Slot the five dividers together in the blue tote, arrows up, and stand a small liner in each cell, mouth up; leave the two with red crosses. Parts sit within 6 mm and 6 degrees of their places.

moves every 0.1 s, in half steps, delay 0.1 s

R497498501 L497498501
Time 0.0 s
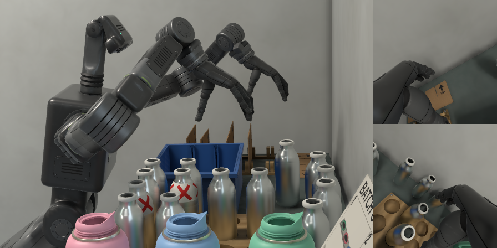C512 R521571611500600500600500498096t515488623i521606624m504606625r487607622l472604602e460559551 L559582727500600500400500502096t515512623i521394624m504394625r487393622l472396602e497572784

Lt507496501i500497499m500499500
Lt537473501i501491496m500491499r500496499
Lt558443487i503475486m500478495r498487495l497496497
Lt551418467i505470479m500461483r496472485l494491493
Lt511412453i505470475m500464479r496469480l490484486
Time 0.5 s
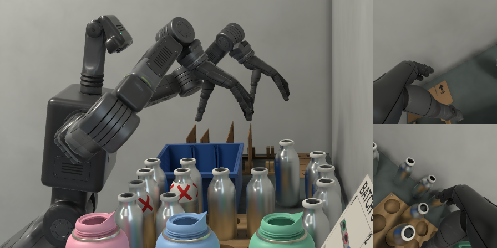C512 R520571611500600500600500498096t515488623i521606624m504606625r487607622l472604602e460559551 L559582727500600500400500502095t538499625i521390622m504388625r487391621l472396602e497572784

Lt486437463i503484485l491484485
Li501495495m500491491r499491492l494492492
Lt488489493i500501500m501498498l497497497
Lt496498499i499519511m501511508r500504503l499500500
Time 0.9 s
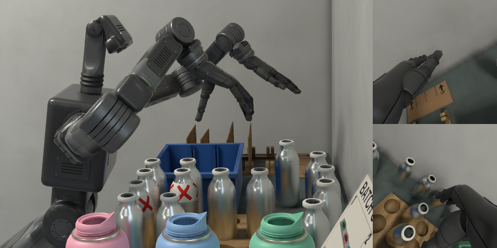C512 R521571611500600500600500498096t515488623i521606624m504606625r487607622l472604602e460559551 L559582727500600500400500502032t564401577i526360601m504348604r483358601l462381590e497572784

Lt501502502i498541510m501537517r501523513l501508504
Lt505505504i497552501m500556511r503547512l504528509
Lt505505503i498538492m500551499r503549503l506543503
Lt504503501i499518492m500530494r502537494l505536496
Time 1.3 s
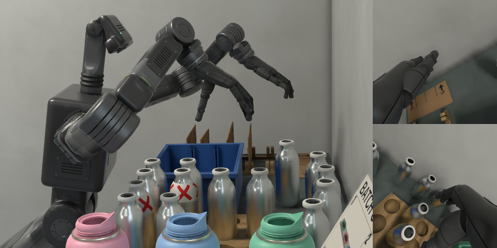C512 R521571611500600500600500498096t515488623i521606624m504606625r487607622l472604602e460559551 L559582727500600500400500502000t561401577i524401613m505384619r485382614l463393597e497572784

Li500506496r501518494
Lt501501501m500505497r500508497l501506497
Lt501502501i500502501r500505500l500504499
Lt502509507i498506503r499506504l496506503
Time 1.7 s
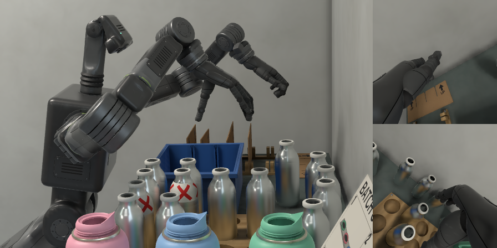C512 R520571611500600500600500498096t515488623i521606624m504606625r487607622l472604602e460559551 L559582727500600500400500502000t565404579i523419605m505414613r487420608l468429593e497572784

Lt501508505i498506503r498506503l498508500
Lt514517507i499506503r500512496l499510496
Lt526531506i501490503r501512496l502509496
Lt525531505r501511495l502509496
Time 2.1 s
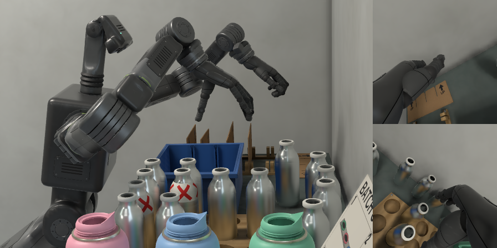C512 R520571611500600500600500498096t515488623i521606624m504606625r487607622l472604602e460559551 L559582727500600500400500502000t568413585i521425608m505416611r485428609l466437593e497572784

Lt520535503i501488502r501511494l503508495
Lt511533502i500493502r501510494l503507495
Lt507533503i500495502r502510493l503507494
Lt503533501i500496502r501509493l503506494
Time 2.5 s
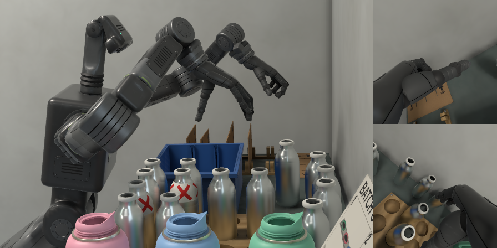C512 R521571611500600500600500498096t515488623i521606624m504606625r487607622l472604602e460559551 L559582727500600500400500502025t596453591i523412612m505416611r487443602l469448587e497572784

Lt501533499i500496502r501508492l502506494
Lt496530501i500496502r501507492l502505493
Lt494528499i500496502r501507492l501505493
Lt489528500i500496502r501506491l502504493
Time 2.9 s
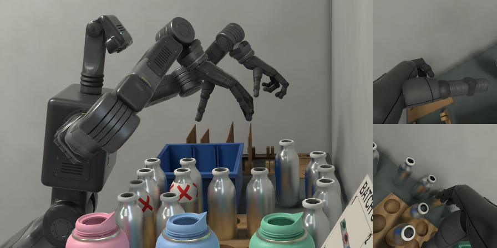C512 R521571611500600500600500498096t515488623i521606624m504606625r487607622l472604602e460559551 L559582727500600500400500502067t599493593i522407614m505416611r489453592l472456579e497572784

Lt488521502i500496501r501505491l502504494
Lt489513503i500495501r501505491l502504495
L497496501t487507507i500495501r501504491l499504495
Lt484505509i500496501r500503491l499504495
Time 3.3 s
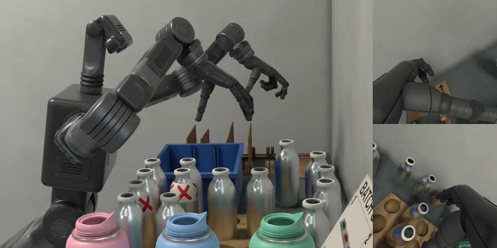C512 R521571611500600500600500498096t515488623i521606624m504606625r487607622l472604602e460559551 L559582727500600500400500502096t587520594i523402616m505416611r490460582l474460572e497572784

Lt481504510i500496501r500503492l499504495
Li500495500r500504493l499504496
L497498501i500495500r501504494l499503496
Li500495500l499502498
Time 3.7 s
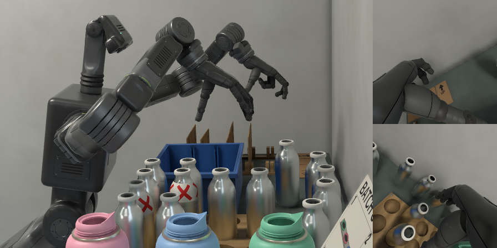C512 R520571611500600500600500498096t515488623i521606624m504606625r487607622l472604602e460559551 L559581727500600500400500502096t567526605i523396617m505416611r490464572l474466565e497572784

Rr500498500 Li500496500
Ri501500500m501500500r500475500l501490505 Li500496500
Ri502500500m502500500r501445484l504460505 Li500496500
Rr502440459l507438484 Li500496500
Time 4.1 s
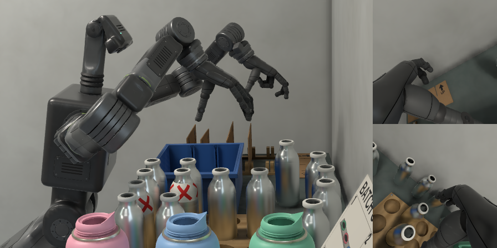C512 R520571611500600500600500498096t515488623i521606624m504606625r487600622l472603603e460559551 L559581727500600500400500502096t563526607i523389617m505416611r491467567l474468562e497572784

Rr503461446l506447457 Li501495499
Ri501500500r502487461l503475456 Li501495499
Rl500497472 Li501495498
Rr500500495l500501493 Li500495498
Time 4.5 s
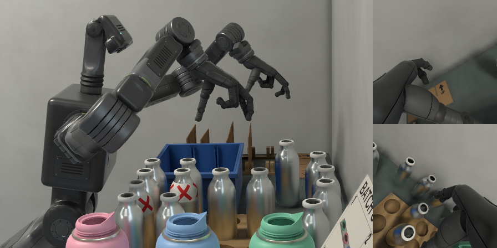C512 R520571611500600500600500498096t515488623i523605624m506606625r490540571l479538570e460559551 L559581727500600500400500502096t563527607i523383616m505416611r491467567l474468562e497572784

Rl501500498 Li500495498 B501501500
Rr500500499l501500498 B509506500
Li500497499 B520515500
L504502506i500497499 B528521500
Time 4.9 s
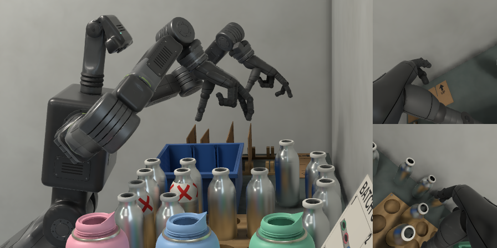C512 R521571611500600500600500498096t515488623i524605624m506606625r490540566l479539562e462559552 L559581727500600500400500502096t563527607i524377614m505416611r491467567l474468562e498572785

Li500496498 B527520500
Li500496498 B516511501
Li500496497
hold
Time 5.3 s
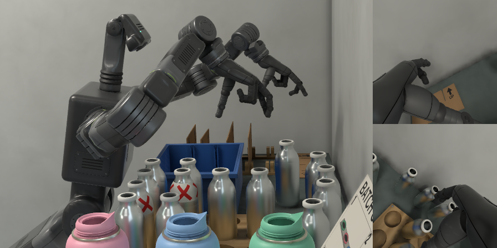C512 R534571621499600499600501498096t515488623i524605624m506606625r490540566l479539560e472559559 L573583737499600499400499502096t563527607i524372612m505416611r491467567l474468562e508573793

hold
hold
hold
hold
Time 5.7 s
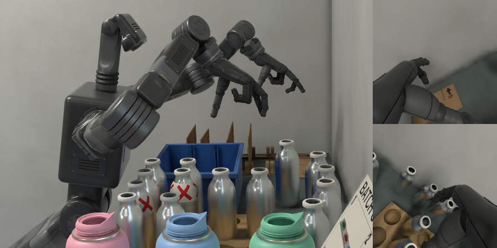C512 R530570618500600500600500498096t515488623i524605624m506606625r490540566l479539560e471559559 L569581734500600500400500502096t563527607i524370610m505416611r491467567l474468562e507572792

hold
hold
hold
hold
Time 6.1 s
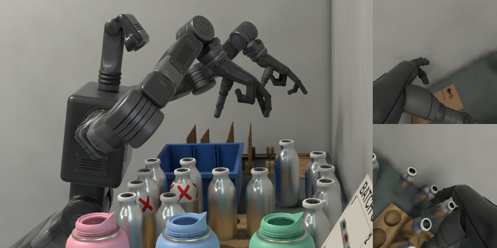C512 R532571619499600500600501498096t515488623i524605624m506606625r490540566l479539560e472559559 L570582735500600500400500502096t563527607i524370610m505416611r491467567l474468562e508572792

R520490478501500494500t500504501i500493501m500496500 L513520521498502499500
R542480453499500487500t500509501i500488501m500491500 L525540542496502500500
R557472435498500484500t500511501i500486501m500488500 L538548563494502499500
R563468432499500482500t500513500i500488500m500488500 L547544573490504498500
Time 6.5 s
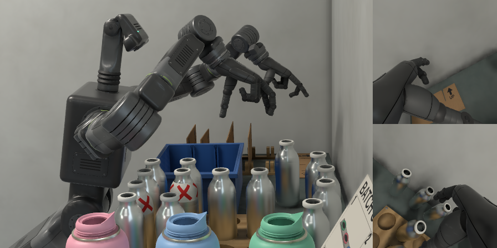C512 R536569614504600500600496498093t515492624i524598625m506602625r490540566l479539560e471561558 L573586739500600499400500503096t563527607i524370610m505416611r491467567l474468562e506575795

R557472435499500482500t500511500i500496500m500488500 L551544582490506498500
R545478448498500484500t500506500i500496500m500495500 L551544584490506498500
R524486469i500501500m501500500 L550544581490504498500
Rt500507500i500496500m500499500l500500499 L551544582490504498500
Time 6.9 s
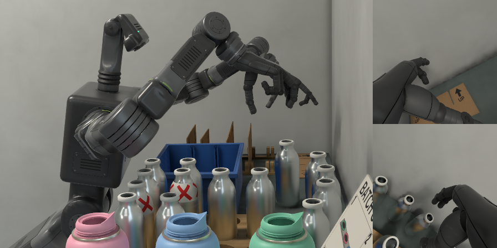C512 R549564600516599499599484498067t515506624i524588626m506588625r490540566l479539560e469564556 L584596755500600492400501507096t563527607i524370610m505416611r491467567l474468562e501583801

Rt500502500i500499500m500497500 L551544582490504498500e499516502
Rt500506500i500498500 L551544582490504498500e504512495
Rt500498500 L550548579490504498500e512514488
L548554574492504499500e520514478
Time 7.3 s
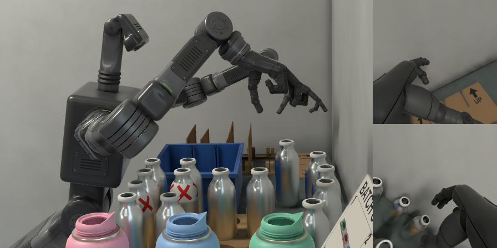C512 R550563599517599499599483498062t515509624i524586626m506587625r490540566l479539559e469564556 L595605772500599484400502510096t563527607i524370610m505416611r491467567l474468562e500587802

L540570559494504499500
L527582543496502498500
L512596523
L503598508
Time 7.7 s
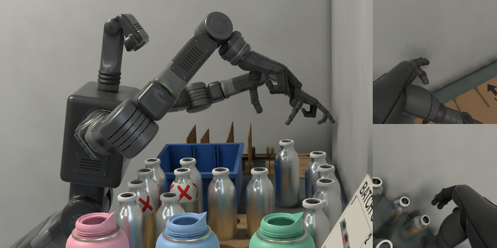C512 R550563599517599499599483498063t515508624i524586626m506586625r490540566l479539559e469564556 L604620784500598479401503512096t563527607i524370610m505416611r491467567l474468562e504591797

L498588499
L496570498
L498538499
hold
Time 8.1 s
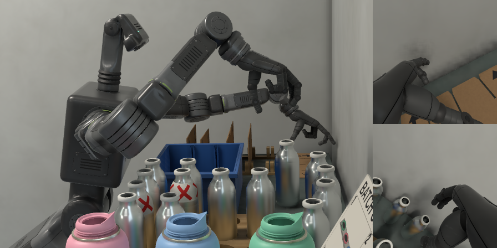C512 R550563599517599499599483498063t515508624i524586626m506586625r490540566l479539559e469564556 L604639786501598479401503512096t563527607i524370610m505416611r491467567l474468562e503600797

hold
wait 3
R497496501
R497496501501500498500
hold
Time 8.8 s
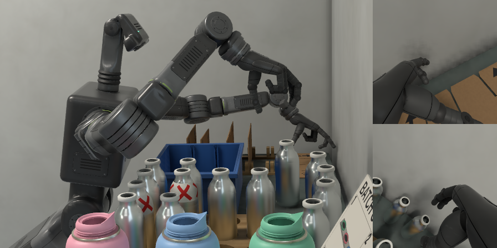C512 R550563599517599499599483498063t515508624i524586626m506586625r490540566l479539559e469564556 L604641786501598479401503512096t563527607i524370610m505416611r491467567l474468562e503601796

hold
L496522498
L496546498
R497498501 L496550500
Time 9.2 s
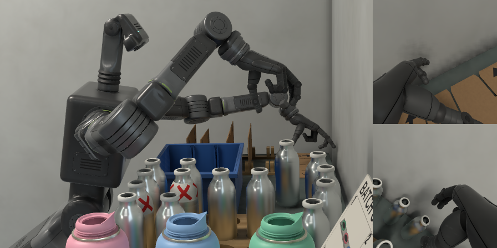C512 R550563599518598500598482498063t515508624i524586626m506586625r490540566l479539559e469564556 L604641785501598479401503512096t563527607i524370610m505416611r491467567l474468562e503602796

L497538501
L496526500
L496522498
hold
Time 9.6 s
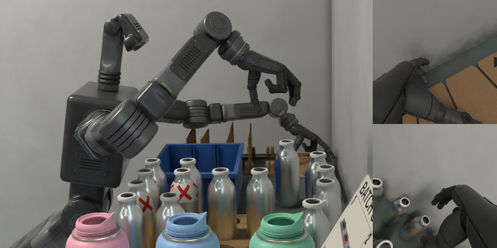C512 R550563599518598500598482498063t515508624i524586626m506586625r490540566l479539559e469564556 L604651786501598479401503512096t563527607i524370610m505416611r491467567l474468562e502605795

L495502502500500500500
hold
hold
hold
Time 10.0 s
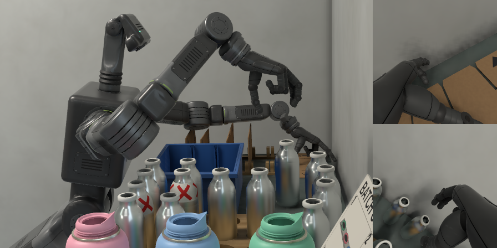C512 R550563598517598500598483498063t515508624i524586626m506586625r490540566l479539559e469564556 L605653784501598479401504513096t563527607i524370610m505416611r491467567l474468562e502606795

L492500509
L489502510
L479502513
L467504516
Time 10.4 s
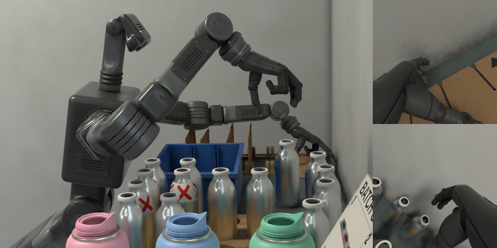C512 R551563598517598500598483498063t515508624i524586626m506586625r490540566l479539559e468564556 L605653783501598479401504513096t563527607i524370610m505416611r491467567l474468562e502606795

L493496506498500499500 B500500500
hold
L493498506
hold
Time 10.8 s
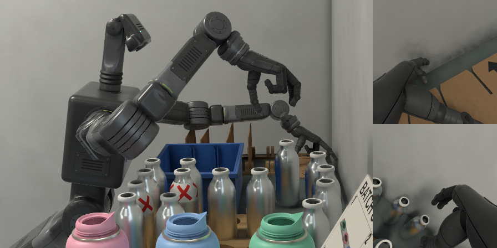C512 R550563598518598500598482498063t515508624i524586626m506586625r490540566l479539559e468564556 L605652782502597478401505514096t563527607i524370610m505416611r491467567l474468562e502606795

hold
L497496501500500500500
L506496501
L511496500
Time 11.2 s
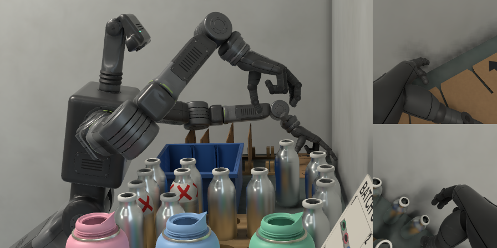C512 R550563599517598500598483498063t515508624i524586626m506586625r490540566l479539559e468564556 L605652782502597478401505514096t563527607i524370610m505416611r491467567l474468562e502606795

L512498497
L497494497i500499500 B500500500
L487488499i500498499
L483476510502498501500i502495497
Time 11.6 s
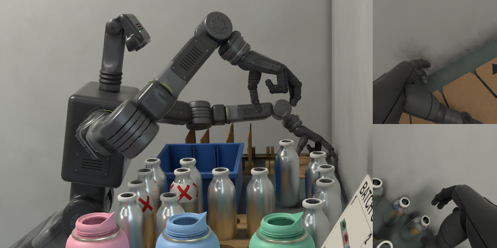C512 R551563599517598500598483498063t515508624i524586626m506586625r490540566l479539559e468564556 L607651781502597478401505514096t563527607i523375614m505416611r491467567l474468562e505606793

L482464521502498501500i503490492
L480462526502496501500i504488490
L483470519i502491492
L495488502501500503500i499501501
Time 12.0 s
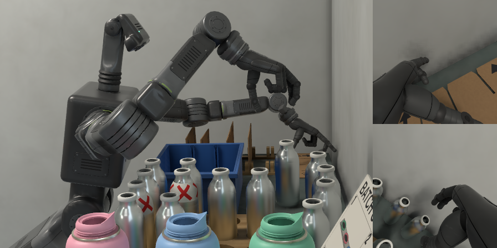C512 R549562600518598500598482498063t515508624i524586626m506586625r490540566l479539559e469564556 L603644785502598479401504512096t563527607i526364606m505416611r491467567l474468562e502604797

L504500495501500503500i498505505
L504500495i498506505
Li499504503
hold
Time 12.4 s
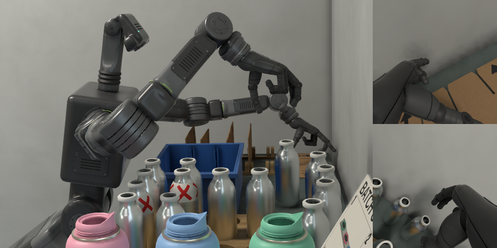C512 R551563599517599500598483498063t515508624i524586626m506586625r490540566l479539559e469564556 L604644785500598479401503512096t563527607i525369610m505416611r491467567l474468562e502603796

hold
L496496500
hold
L498496499
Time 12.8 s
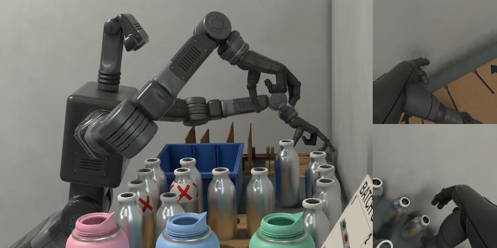C512 R550563599518598500598482498063t515508624i524586626m506586625r490540566l479539559e469564556 L604644785501598479401503512096t563527607i524370610m505416611r491467567l474468562e502603797

hold
hold
hold
Le500484504
Le500472509
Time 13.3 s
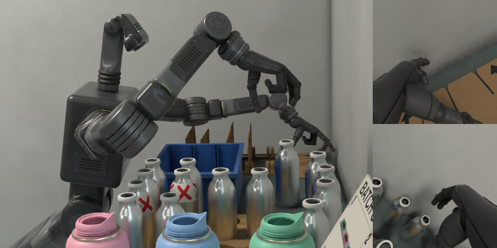C512 R550563599517598500598483498063t515508624i524586626m506586625r490540566l479539559e469564556 L604644784501598479401503513096t563527607i524370610m505416611r491467567l474468562e502603797

Le500468511
Le501470507
Le502470505
Le503470503
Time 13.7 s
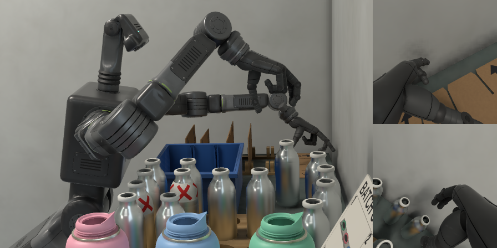C512 R550563599518598500598482498063t515508624i524586626m506586625r490540566l479539559e469564556 L604644784500598479401503513096t563527607i524370610m505416611r491467567l474468562e502597799

Le504472502
Le504472500
Le505472498
Le503472497
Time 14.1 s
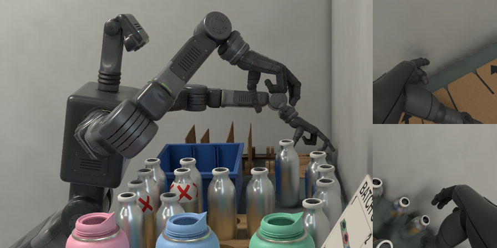C512 R550563599518598500598482498063t515508624i524586626m506586625r490540566l479539559e469564556 L604644785501598479401503512096t563527607i524370610m505416611r491467567l474468562e502590800

Le506472496
Le507472494
Le508474492
Le506476492
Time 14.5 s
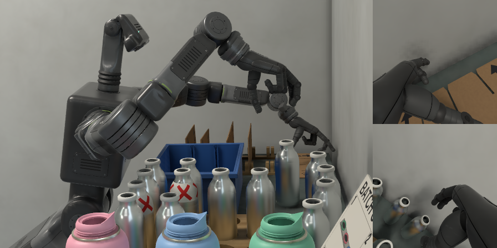C512 R550563599517598500598483498063t515508624i524586626m506586625r490540566l479539559e469564556 L604644785501598479401503512096t563527607i524370610m505416611r491467567l474468562e503584799

hold
hold
hold
L498516499
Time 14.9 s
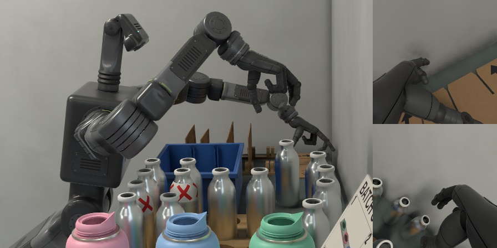C512 R550563599518598500598482498063t515508624i524586626m506586625r490540566l479539559e469564556 L604644785501598479401503512096t563527607i524370610m505416611r491467567l474468562e504581798

L498530499
L497534501
L498526499
L496518498
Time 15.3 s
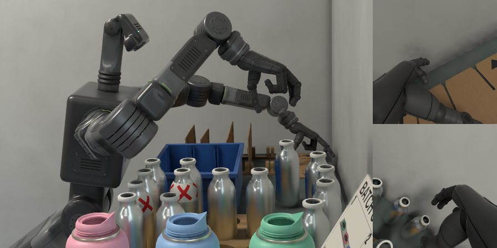C512 R550563599517598500598483498063t515508624i524586626m506586625r490540566l479539559e469564556 L604650785501598479401503512096t563527607i524370610m505416611r491467567l474468562e504584798

L498512499
L497504501
L498500499
hold
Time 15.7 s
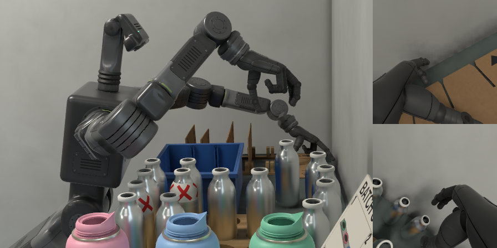C512 R550563599518598500598482498063t515508624i524586626m506586625r490540566l479539559e469564556 L604652785501598479401503512096t563527607i524370610m505416611r491467567l474468562e504586797

hold
hold
hold
L500500500
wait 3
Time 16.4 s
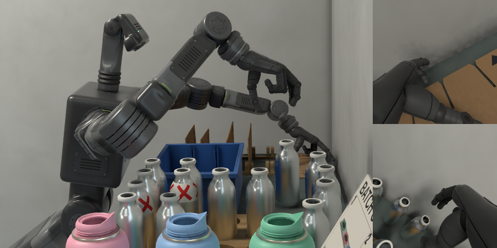C512 R550563599518598500598482498063t515508624i524586626m506586625r490540566l479539559e469564556 L604653785501598479401503512096t563527607i524370610m505416611r491467567l474468562e505587797

hold
L498498499
L496500500
L487500501
L475500502
L470498504
L470500504
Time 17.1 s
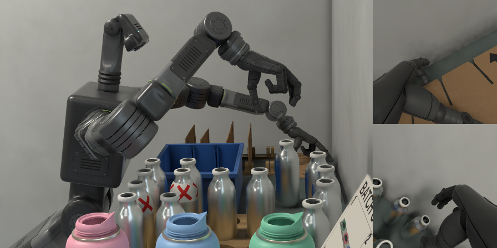C512 R550563599517598500598483498063t515508624i524586626m506586625r490540566l479539559e469564556 L602653785501598479401503512096t563527607i524370610m505416611r491467567l474468562e503586800

L479500502
hold
hold
hold
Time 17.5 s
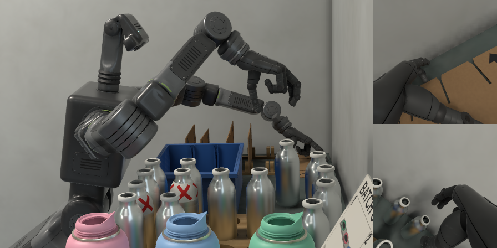C512 R550563599518598500598482498063t515508624i524586626m506586625r490540566l479539559e469564556 L598653785501598479401504512096t563527607i524370610m505411611r491467567l474468562e499584803

hold
L494500499
L494494499505500502500
L494488499513502501500
L495484498514502502500
L494482499514500502500
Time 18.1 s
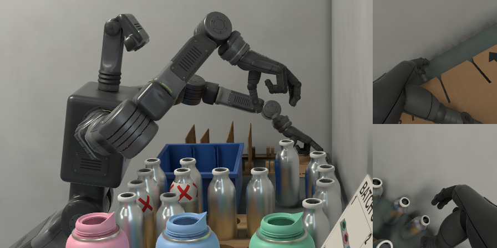C512 R550563599517598500598483498063t515508624i524586626m506586625r490540566l479539559e469564556 L598653785501598482401503513096t563527607i524370610m505410612r491467567l474468562e499583803

L492482499514500502500
L492482499515500500500
L492484499514500502500
L493486501513500501500
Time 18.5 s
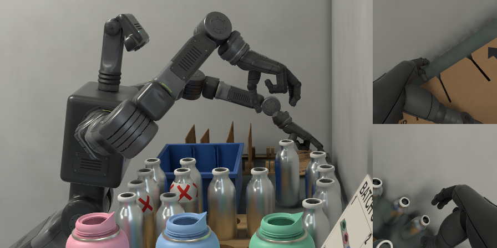C512 R550563599517598500598483498063t515508624i524586626m506586625r490540566l479539559e469564556 L597649785500600492401501513096t563527607i524370610m505410612r491467567l474468562e499577803

L493492501508500501500
hold
hold
L495500502
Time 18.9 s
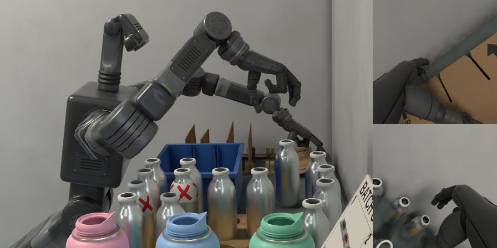C512 R550563599517598500598483498063t515508624i524586626m506586625r490540566l479539559e469564556 L597647786500600499401500514096t563527607i524370610m505409612r491467567l474468562e499575802

Lt488494508i499506505
Lt477484515i498505504
Lt477482514i498514508
Lt477486510i499514508
Lt475492505i500515507
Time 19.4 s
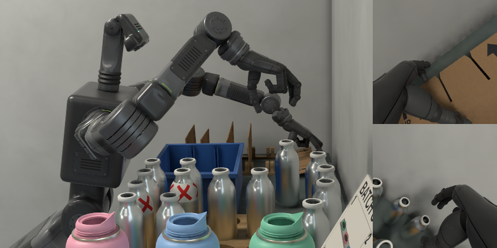C512 R550563599517598500598483498063t515508624i524586626m506586625r490540566l479539559e469564556 L597647786500600499401500514096t543514620i523377616m505409612r491467567l474468562e499575802

Lt478496502i500515506
Li500515505
Li500510503
Li500507502
